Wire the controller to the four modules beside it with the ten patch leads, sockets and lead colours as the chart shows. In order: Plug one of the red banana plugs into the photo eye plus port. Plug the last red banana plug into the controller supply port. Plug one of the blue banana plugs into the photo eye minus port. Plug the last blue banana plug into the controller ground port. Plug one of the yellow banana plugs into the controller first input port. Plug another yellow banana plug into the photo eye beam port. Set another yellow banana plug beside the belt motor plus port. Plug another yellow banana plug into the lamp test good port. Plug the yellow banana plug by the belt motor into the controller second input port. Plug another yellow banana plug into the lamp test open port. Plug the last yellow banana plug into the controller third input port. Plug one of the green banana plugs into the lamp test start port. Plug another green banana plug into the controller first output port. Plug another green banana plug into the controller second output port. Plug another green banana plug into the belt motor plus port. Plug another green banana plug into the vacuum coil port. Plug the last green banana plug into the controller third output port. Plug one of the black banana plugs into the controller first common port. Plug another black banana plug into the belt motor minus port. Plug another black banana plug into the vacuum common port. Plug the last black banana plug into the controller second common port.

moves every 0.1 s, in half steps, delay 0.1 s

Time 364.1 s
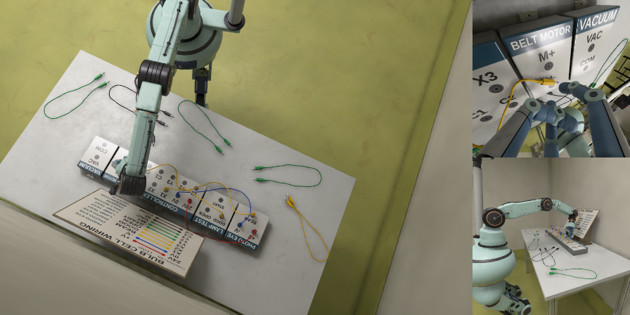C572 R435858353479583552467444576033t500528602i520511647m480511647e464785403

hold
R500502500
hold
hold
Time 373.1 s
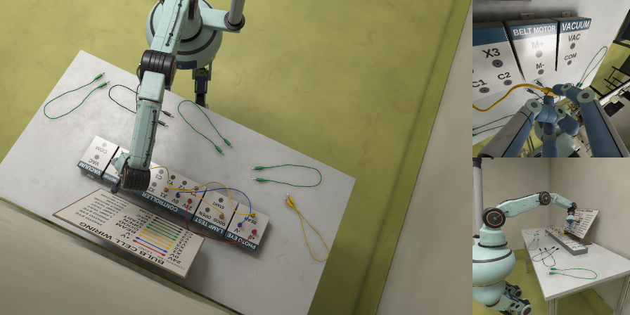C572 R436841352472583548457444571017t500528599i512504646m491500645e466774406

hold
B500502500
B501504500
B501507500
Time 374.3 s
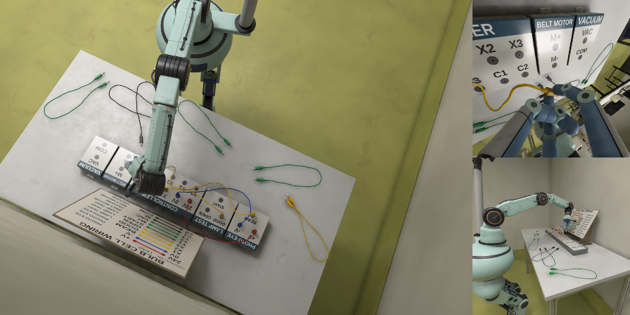C572 R448841349472583549457444571017t500528599i512504646m491500645e479774403

B504528500
B505530500
B505532500
B505534500
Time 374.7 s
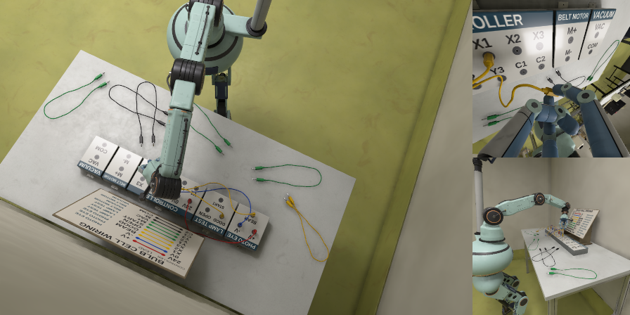C572 R460841346472583548457444571017t500528600i512504646m491500645e491774399

B505535500
B506536500
B506537500
B506538500
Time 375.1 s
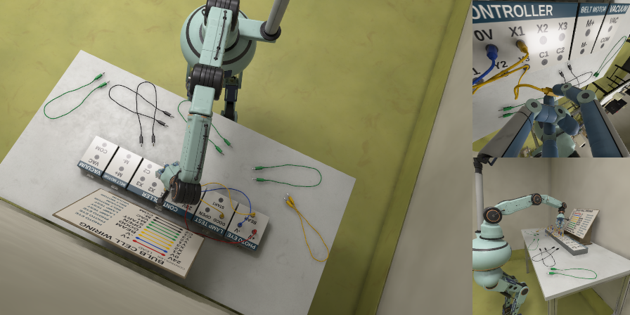C572 R476841342472583548457444571017t500528599i512504646m491500645e506774396

B506539500
B506539500
B506539500
B506539500
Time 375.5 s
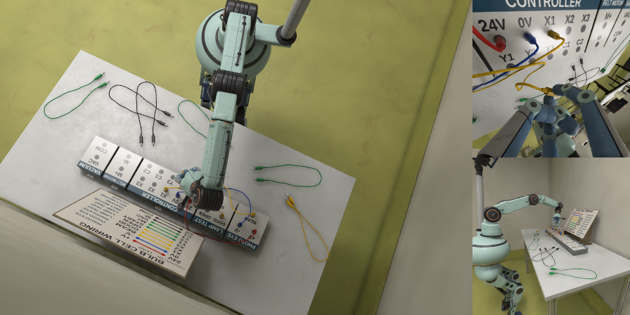C572 R494841337472583549457444571017t500528600i512504646m491500645e527774390

B506539500
B506539500
B505538499
B505538499
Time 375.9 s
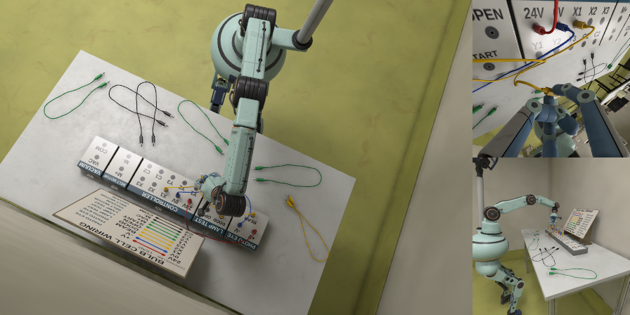C572 R509841333472583549457444571017t500528599i512504646m491501645e540774387

B506537500
B506536501
B505534500
B505533500
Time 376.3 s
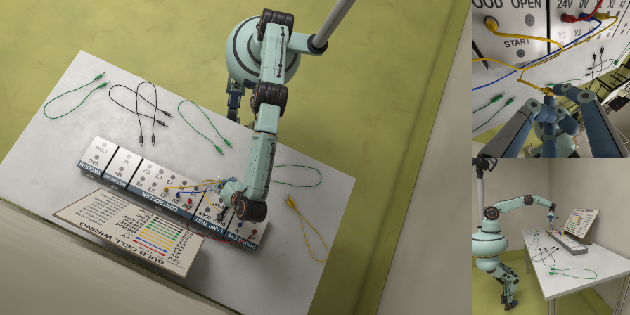C572 R525841329472583549458444571017t500528599i512504646m491501645e556774383

B505531500
B504529500
B504527500
B504525500
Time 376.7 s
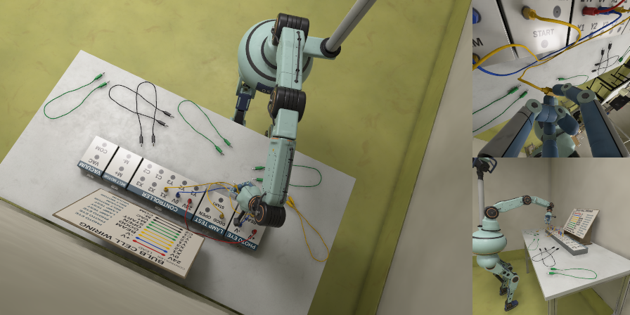C572 R539841325472583549458444571017t500528600i512504646m491501645e569774379

B504523500
B503521500
B502518500
B502516500
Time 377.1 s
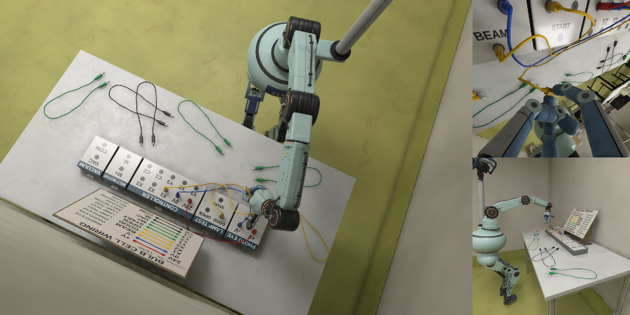C572 R549841323472583549458444571017t500528599i512504646m491501645e579774377

B502513500
B502510500
B501508500
B501505500
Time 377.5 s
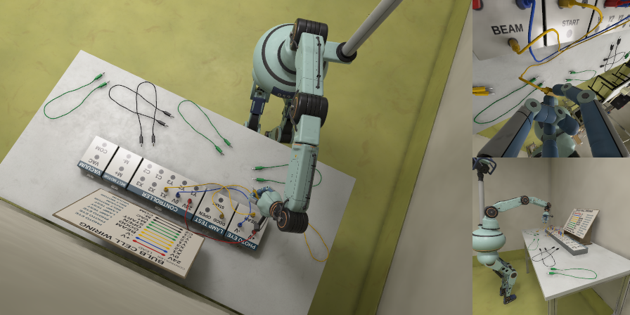C572 R555841321472583549458444571017t500528600i512504646m491501645e585774375

hold
hold
hold
hold
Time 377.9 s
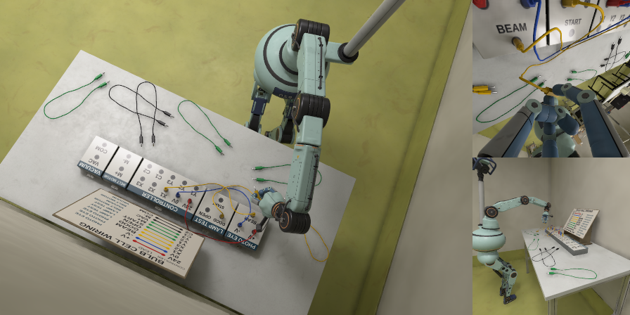C572 R556841321472583549458444571017t500528599i512504646m491501645e586774375

hold
R473488510490500496500
R444476523479502493500
R425468536470504490500
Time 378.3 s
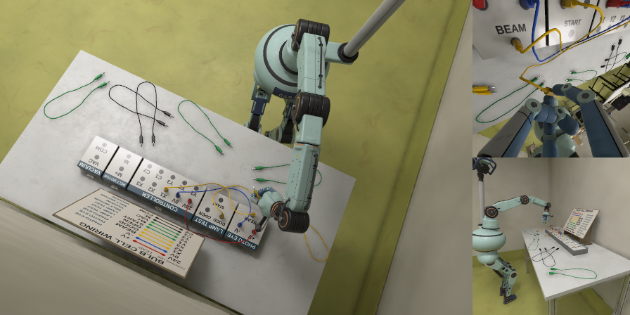C572 R552840322474586544457448574017t500528599i512504646m491501645e583765379

R420470539467504488500
R418474538464504488500
R417478536464504488500
R420482536464502488500
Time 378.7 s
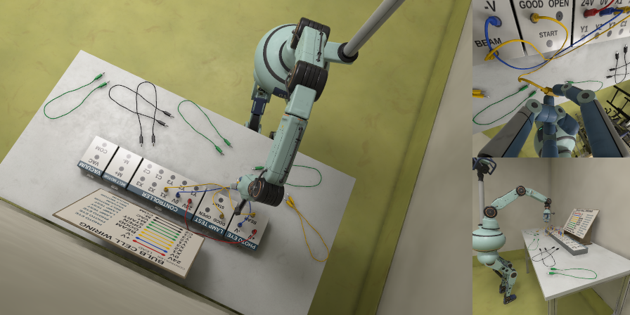C572 R537835329481595526456469584017t500528600i512504646m491501645e576749390

R420488536463502489500
R423492536464504488500
R424494535464504488500
R425498533464504488500
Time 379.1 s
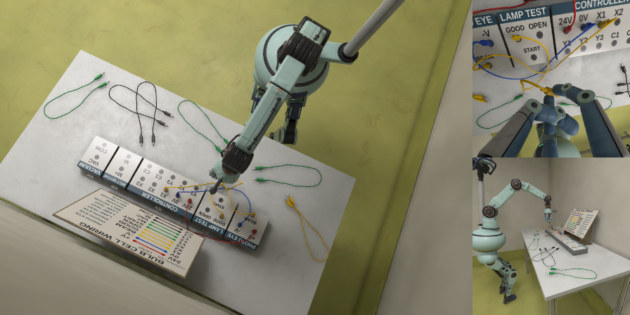C572 R519832336491600499457497590017t500528599i512504646m491501645e569738404

R427500535464504488500
R425502533464504488500
R425504533464504488500
R427508535464504488500
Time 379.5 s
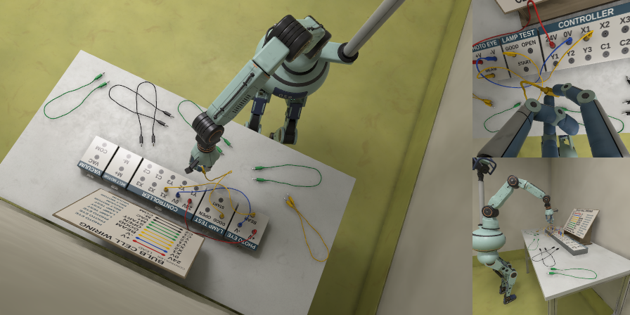C572 R501832343501595470461528588017t500528600i512504646m491501645e557735415

R425508533463504489500
R425514533463504489500
R424518535464504488500
R421524535464504488500
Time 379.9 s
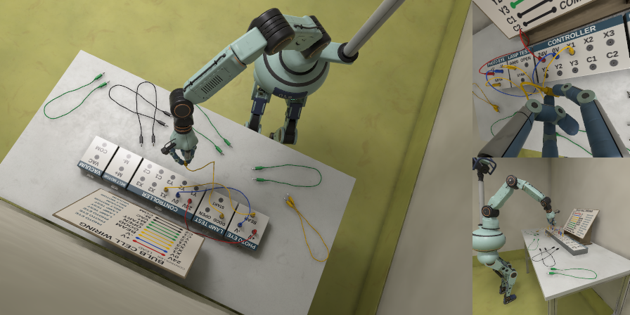C572 R487834349506585448466551579017t500528600i512504646m491501645e548738420

R423532533463504489500
R428546531463504489500
R431556528463504489500
R444560512467504490500
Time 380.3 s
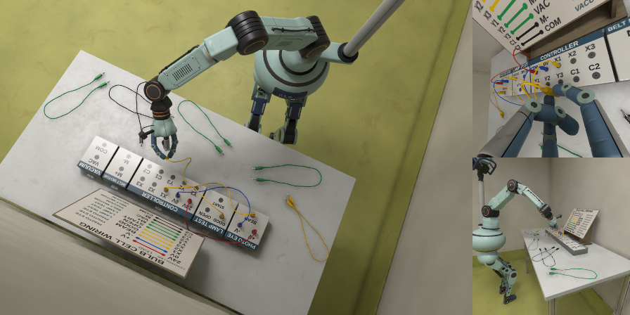C572 R470840356512568427473573563017t500528599i512504646m491501645e531751426

R459558496473504490500
R483546478483502495500
R500530466
R505514474
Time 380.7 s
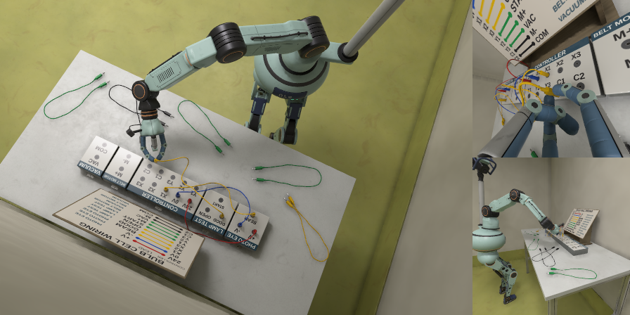C572 R461852354514551415480585548017t500528600i512504646m491501644e520771427

hold
hold
hold
hold
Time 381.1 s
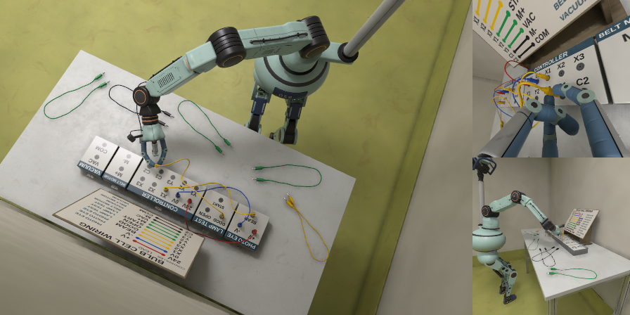C572 R461853352514551415479585548017t500528599i512504646m491501644e520771426

hold
hold
hold
hold
R497504475496500499500
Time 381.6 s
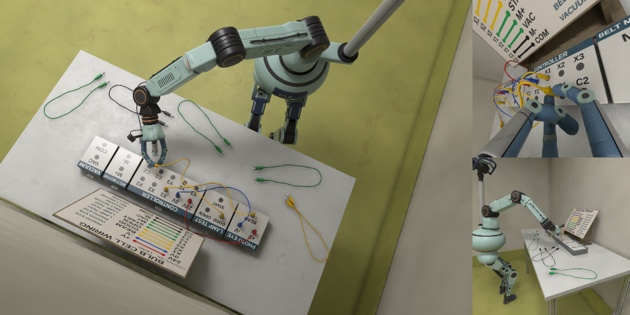C572 R461853352514551415479585548017t500528600i512504646m491501644e520771426

R492508451490502496500
R489510442489502494500
R491510449490502496500
R494512460491502497500
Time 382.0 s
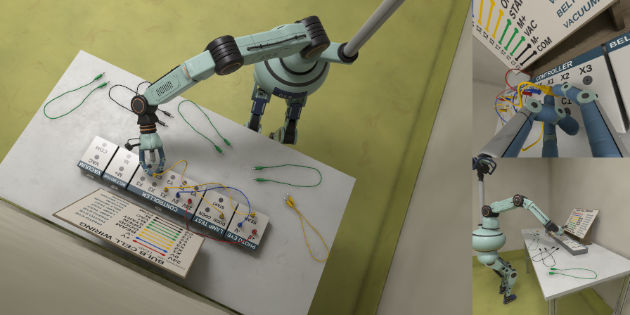C572 R459855342515545412482589543017t500528599i512504646m491501644e519778423

R495512473494502497500
R497508486
hold
hold
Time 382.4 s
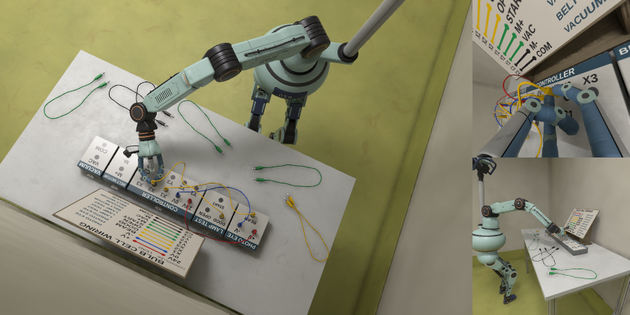C572 R459857337515542411484590540017t500528599i512504646m491501644e518785421

hold
hold
hold
R500504500
R500510497
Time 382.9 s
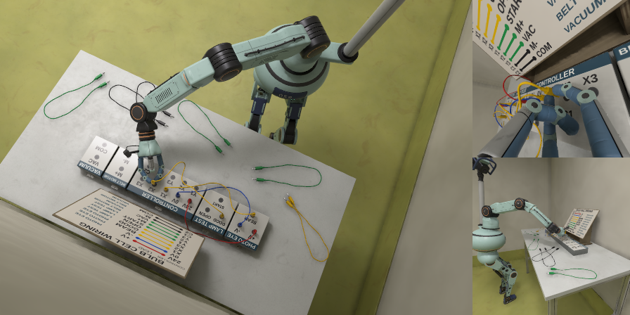C572 R459857337515542411484590540017t500528599i512504646m491501644e518785421

R500514497
R500516500
R500516500
R500514500
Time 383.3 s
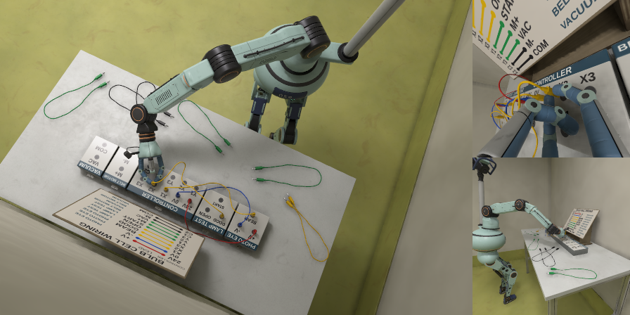C572 R459860337515542411484590540017t500528599i511504646m491500644e518787421

R500510500
R500508500
hold
R500504500500500500500
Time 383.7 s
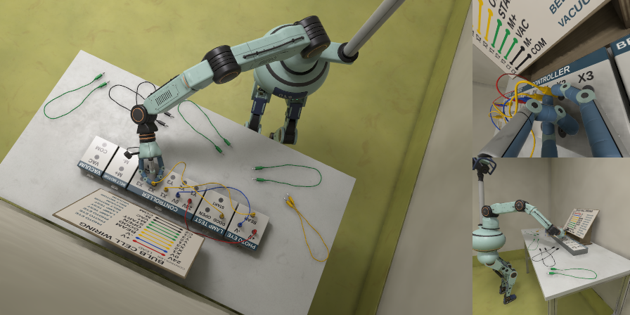C572 R459861337515542410484590540017t500528600i511502645m491498644e518789421

R500504500499500499500
R500508503493502496500
R499510504487502493500
R499512504490502493500
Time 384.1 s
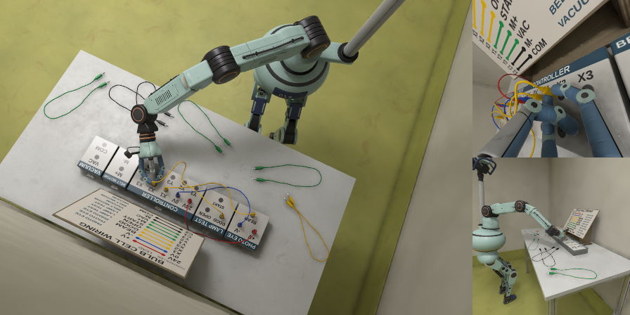C572 R459861337515538409486592536017t500528599i511502645m491498644e517790421

R499512501
R500510500
hold
hold
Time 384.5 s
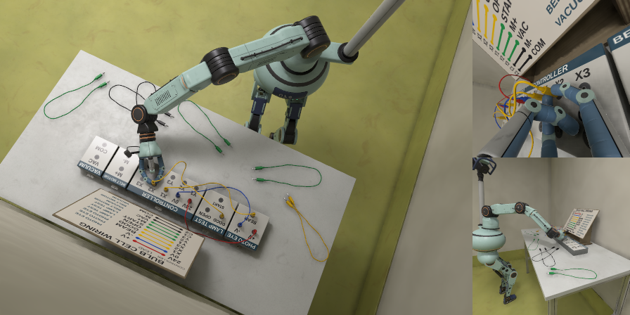C572 R458863338515535407488594533017t500528600i511501645m491498644e516793422

hold
Rt500499499i506504499m493504500
hold
Ri506503499m494503499
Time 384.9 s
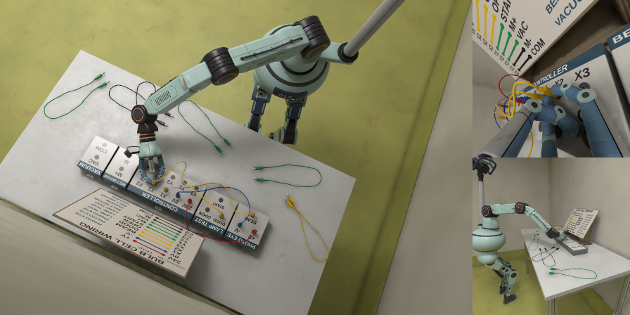C572 R458863338515535407488594533019t500527599i513503644m489500643e516793422

Rt500499498i507504501m492504501
Rt500499497i504502501
Ri501501501m496503502
Rt500501502i499501501m500504502
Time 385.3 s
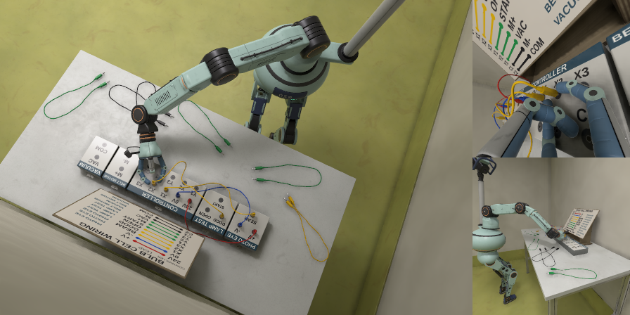C572 R458863338515535408488594533029t500526596i520506645m480504644e516793422

Rt500502505m501506503
Rt500502505m503508503
Rt500501504m504509503
Rt500501505m505509501
Rt500501506m504508499
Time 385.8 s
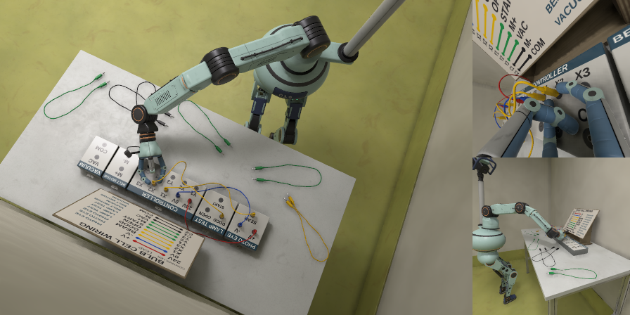C572 R459863338515535408488594533030t500528601i519507645m481507647e516793422

R499502499501500501500m502507498
R499492496507502498500t500499504m497505498
R500476492513504496500t500499500m494502498
R501464490518504496500t500499497m493497499
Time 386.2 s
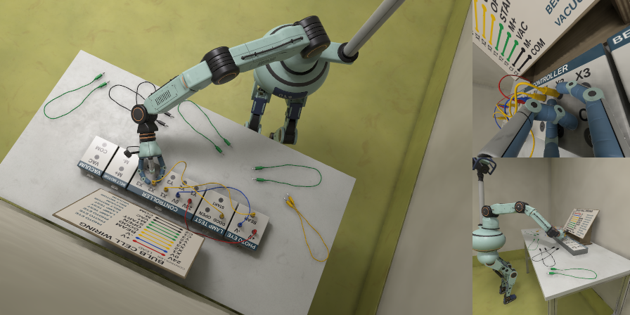C572 R458862337515537408489593536030t500529606i519507645m484512645e517791421

R500464492518502496500i499501501m499496501
R500478494511502497500t500500498i498502501m503498502
hold
Rm504500501
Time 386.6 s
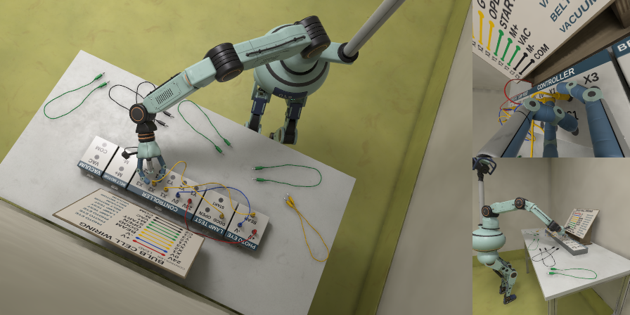C572 R458855336514547413493588547031t500528603i518508646m480509646e519783420

hold
Ri494497501m507497501
Ri493496500m508496500
Ri492496499m509495499
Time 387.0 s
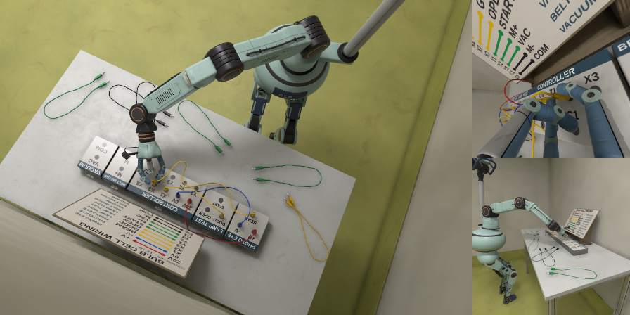C572 R459855336514547413493588547027t500528603i516509647m484509647e519783420

Ri491495497m509495497
Rm508496497
Ri489494495m511495494
Ri490496495
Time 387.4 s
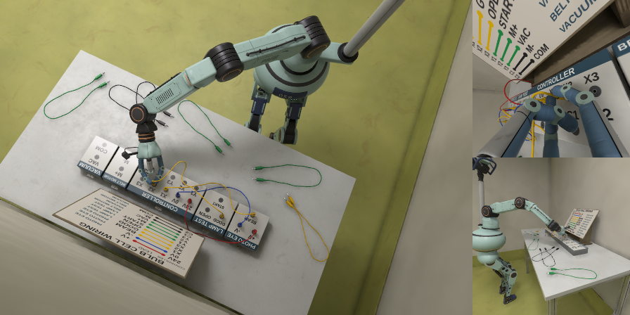C572 R459856336514547413493588547017t500528603i509505647m491504647e519783420

hold
Ri491497496
hold
Rt500499497
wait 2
R499510499
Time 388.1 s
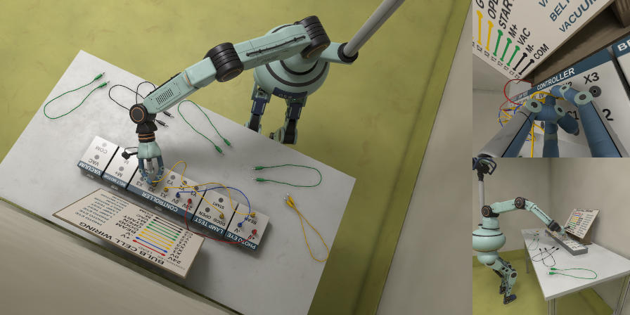C572 R459856336514547413493588547015t500528600i509504647m491504647e519783420

R499520499
R500526500
R499526501
R500528500t500501502
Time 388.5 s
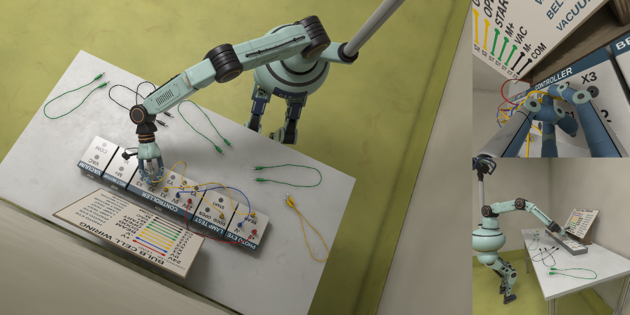C572 R458858336514547413493588546015t500527600i508496644m491496644e519786420

R501530501i492507499m510506498
R501528501i493509500m510508499
R500522503t500500498m510509499
Rt500499497i495511501m509509499
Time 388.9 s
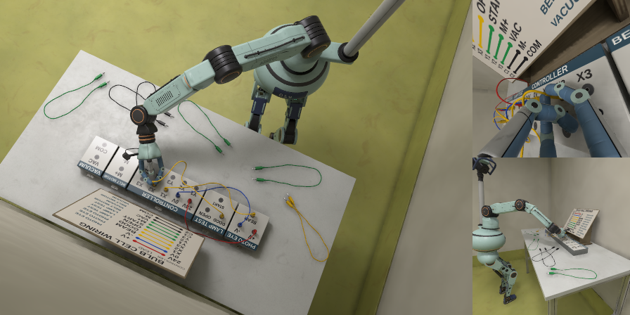C572 R458860336514547413493588546018t500528602i508493643m490493644e518788420

hold
hold
hold
R499492499
R499472496
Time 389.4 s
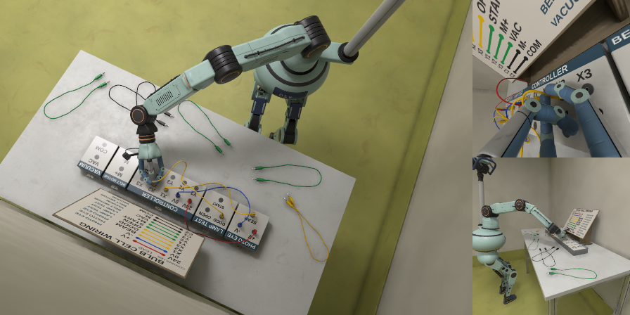C572 R458860336514546413493589546017t500527599i508493643m491493644e518788420

R500476497t500501502i494506499m509505497
Rt500501503i493498497m511497495
Rt500501502i493494496
Rt500500498i492494495m510494494
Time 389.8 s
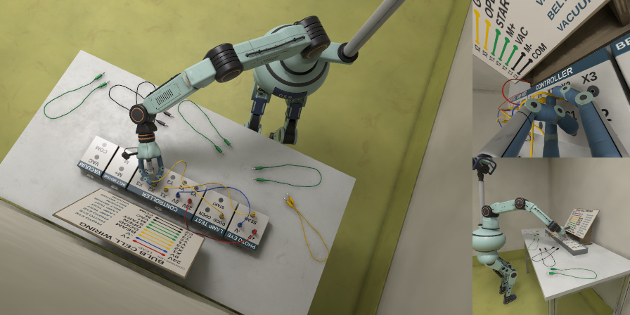C572 R458857336514547413493588547016t500528601i509505647m491504647e519784420

Ri506504500m494504500
hold
Ri505505500m495505500
Rt500500501i507505500m494505500
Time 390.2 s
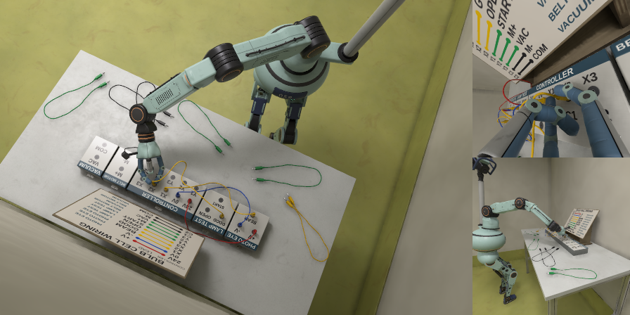C572 R458856336514547413493588547023t500528599i513507647m487507646e519784420

Ri506504500m494504500
Rt500500501i505502500
Rt500500502
R500500500t500500502
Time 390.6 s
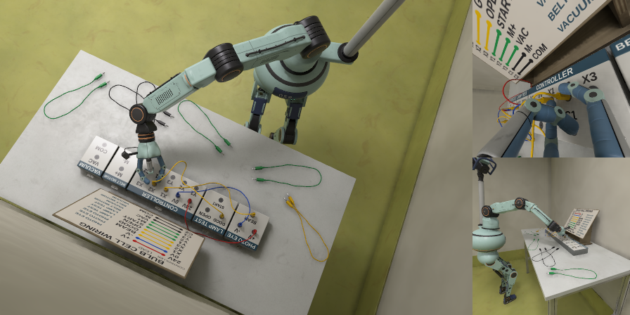C572 R458856336514547413493588547033t500528600i519511647m481511646e519784420

Rt500500502
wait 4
R496486527
R494470555
R504460568507498501500
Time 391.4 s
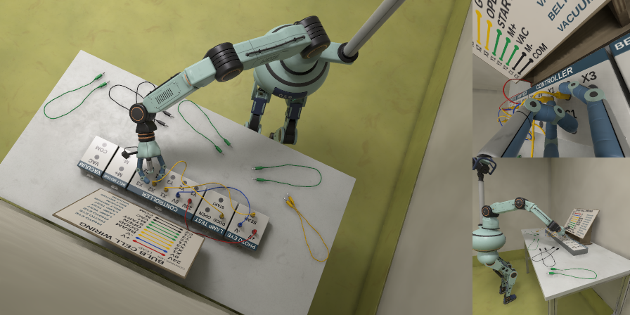C572 R458854340514547413493588547033t500528602i520511647m480511646e519779423

R525462561516496504500
R563472528524496507500
R595488495530494510500
R609496477533492510500
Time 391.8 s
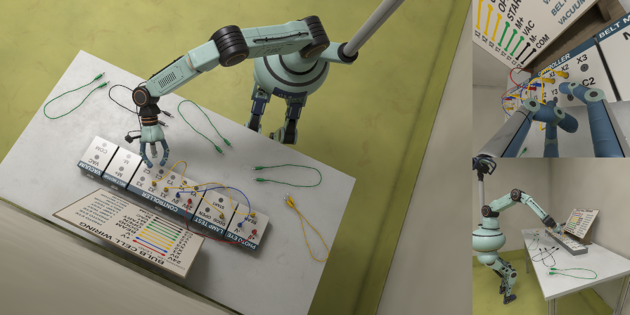C572 R464848350513556418490583555033t500528602i520511647m480511646e524765424

R610498473535494509500
R607498473537494511500
R607498473537494511500
R607500470537494511500
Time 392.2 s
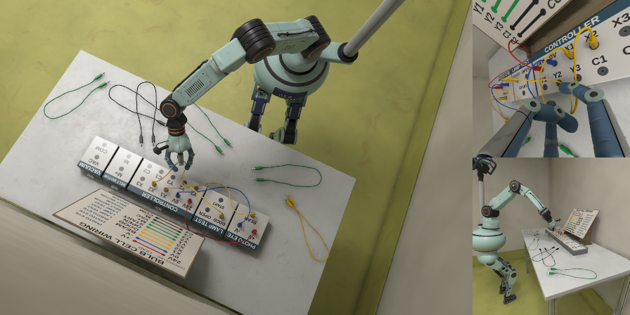C572 R490848344510578438481563575033t500528602i520511647m480511646e545744416

R606500469537492511500
R604500468537492511500
R606502469537494511500
R604502468537494511500
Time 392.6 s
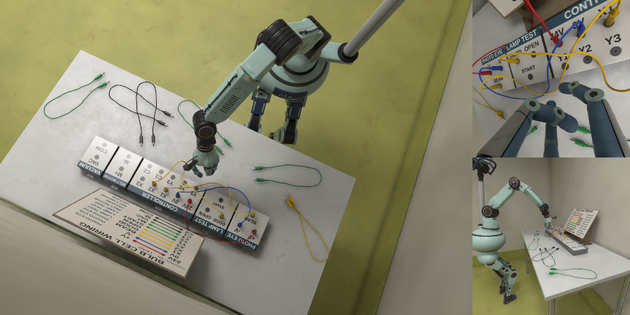C572 R511849339506591458473542587033t500528602i520511647m480511646e557738411

R603502469537494511500
R601502470538496512500
R601502470538496512500
R603504469537494511500
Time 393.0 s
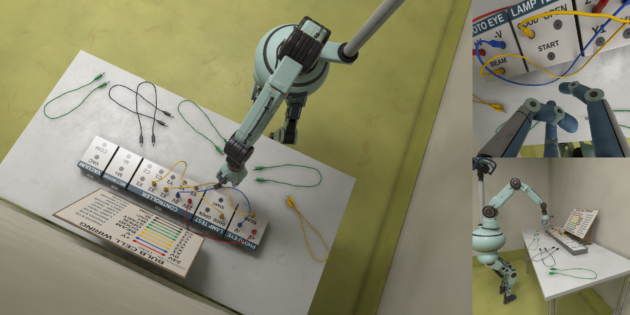C572 R534850333499599485467514593033t500528602i520511647m480511646e571737403

R601506468537494511500
R604506468537496511500
R607506468536496512500
R606508469534496511500
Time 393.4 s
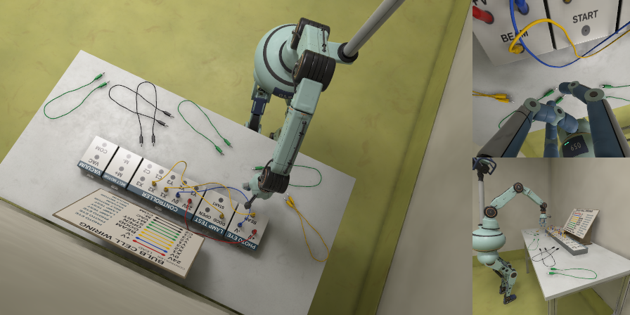C572 R557851327490599513464485592033t500528602i520511647m480511646e583745391

R604508470533496510500
R607510468533494510500
R603512469531494508500
R594516472527496507500
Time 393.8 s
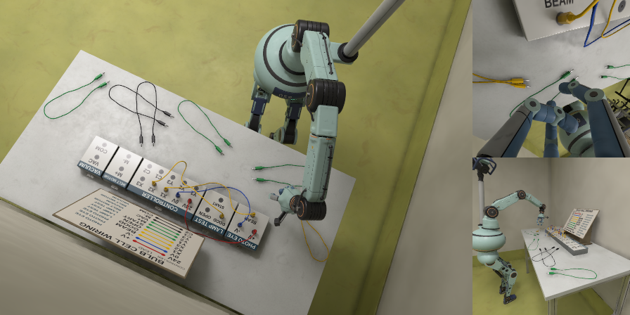C572 R580852321481591536463459583033t500528602i520511647m480511646e595762379

R575522478521498507500
R544536490514500503500
R513544498506500500500
R499530501
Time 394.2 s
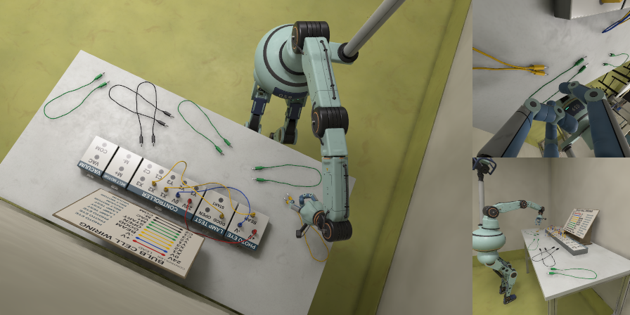C572 R596856317476583550464445575033t500528602i520511647m480511646e605787371

hold
hold
hold
R507498490500482500500
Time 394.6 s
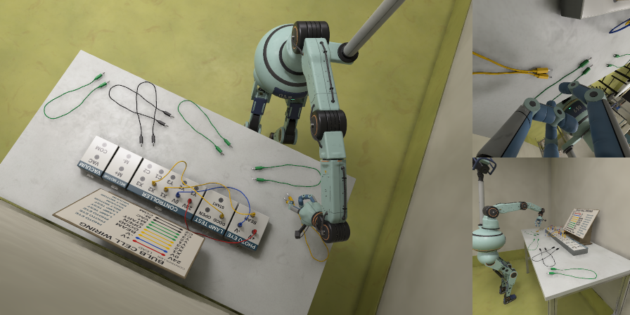C572 R596860317476583550464444575033t500528602i520511647m480511646e605790370

R514496483500466500500
R517494480500462500500
R515492481500462500500
R513494484500462500500
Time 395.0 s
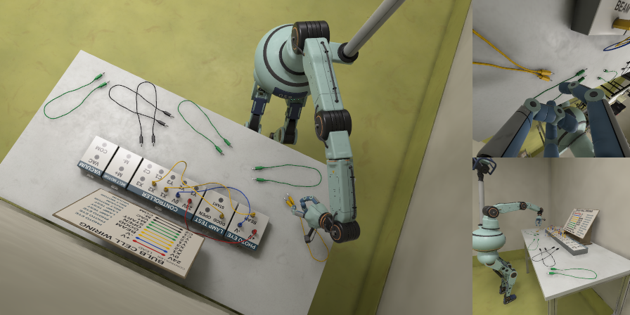C572 R599859313464583542445444562033t500528602i520511647m480511646e611789371

R514496486500460500500
R515494484500460500500
R514494486500462500500
R511494486500462500500
